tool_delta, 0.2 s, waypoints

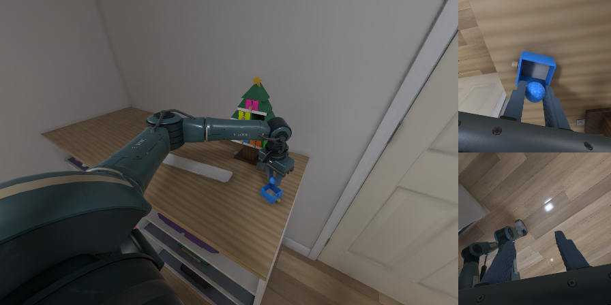R 463 386 -191, 0 100 -1, 57 -1 -82, 60. L 161 422 447, 11 99 8, -58 0 82, 26. Base. Head 40 34. Camera 504, 0 56 83, 100 0 0

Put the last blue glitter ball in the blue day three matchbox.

R500500500 L500500504500500500497
